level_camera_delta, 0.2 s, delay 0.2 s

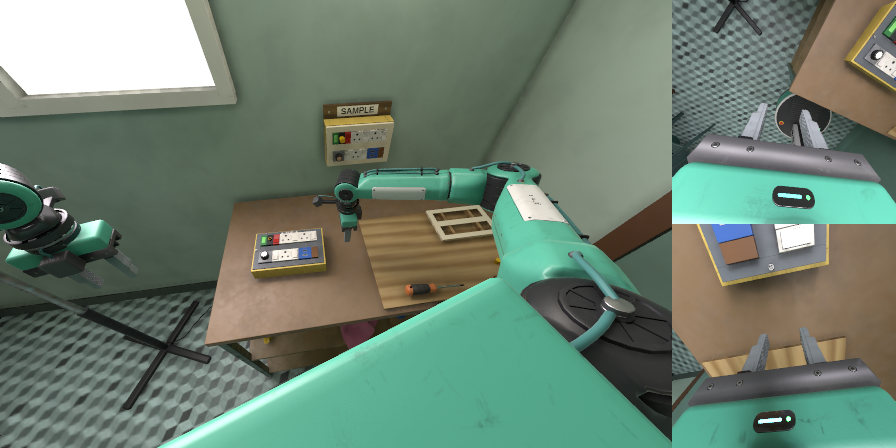R 36 606 492, 0 100 1, -12 -1 99, 46. L -433 397 211, 0 100 -1, 92 1 40, 48. Base. Head -24 49. Camera 713, 0 75 66, 100 0 0

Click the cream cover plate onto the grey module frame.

R595501524499499500500 L500500500 B500500500 E501500
